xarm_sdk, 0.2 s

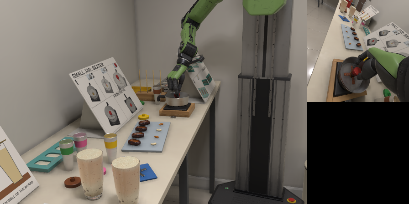R 281 -348 94, 0 0 -100, 93 -36 0, 2, tips 1 35 124, 29 59 125, 6 44 70, -10 41 62. Base. Camera 1714 226 510, -86 -42 -28, -43 90 -5
arm.set_servo_cartesian([280.8, -347.9, 93.8, -179.9, -0.1, 69.1])
arm.set_gripper_position(16)
arm.move_thumb(1.2, 35.0, 124.0)
arm.move_index(28.8, 59.2, 125.2)
arm.move_middle(6.5, 44.4, 70.5)
arm.move_ring(-9.9, 41.3, 62.0)
base.move(0.0, 0.0, 0.0)

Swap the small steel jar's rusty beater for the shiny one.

arm.set_servo_cartesian([281.8, -348.6, 93.2, -180.0, -0.2, 69.2])
arm.set_gripper_position(34)
arm.move_thumb(-2.8, 33.6, 124.1)
arm.move_index(32.7, 62.1, 125.3)
arm.move_middle(6.4, 44.4, 70.6)
arm.move_ring(-9.9, 41.3, 61.2)
